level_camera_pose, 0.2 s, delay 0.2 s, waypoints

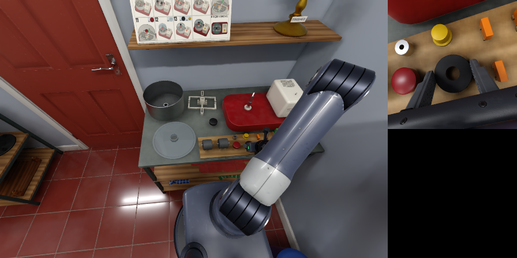R 321 747 407, -6 84 54, 100 1 9, 56. Base. Camera 773, 0 82 57, 100 0 0
R580687352494584554600501509056 B500500500

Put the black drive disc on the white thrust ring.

R580684352494584554600501509045 B500499500
